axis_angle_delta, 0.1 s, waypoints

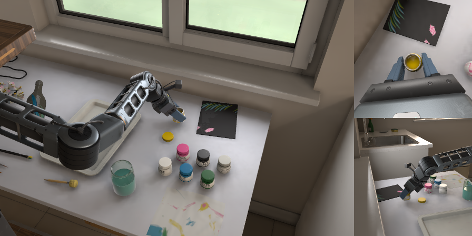R 737 -513 53, 38 -46 -81, -77 -64 0, 46. Camera -163 -840 932, 68 25 -68, 35 -94 0

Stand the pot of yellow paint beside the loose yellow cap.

position: 0.1 0.1 -2.5; rotation: 0.36 -0.50 -0.79 0.2; gripper: 4.4
